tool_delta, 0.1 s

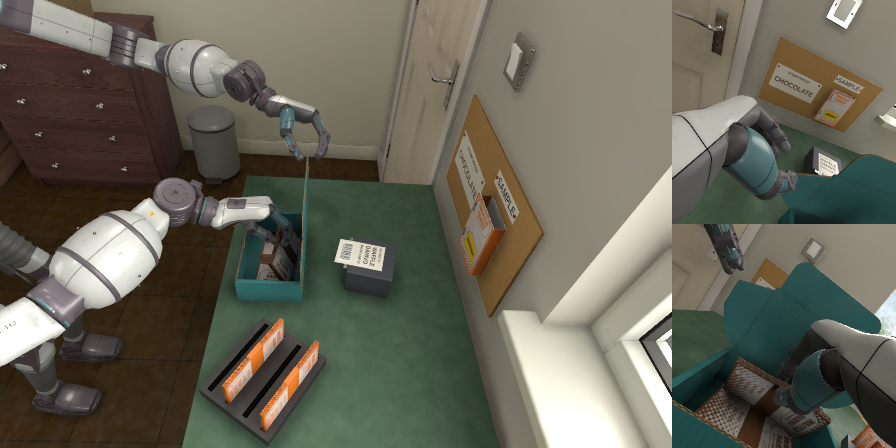R -86 728 661, 54 84 0, 84 -54 8, 4, tips 21 42 154, 30 66 155, 5 66 155. L -27 617 857, 28 57 -77, -94 0 -34, 31, tips 22 -32 153, 30 -83 154, 6 -83 155. Base. Camera 1570, 5 71 70, 100 -7 0

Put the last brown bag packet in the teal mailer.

R500499504500500500496t501515496i500492497m501494497 L500500500t500501500m500501500 B500500500
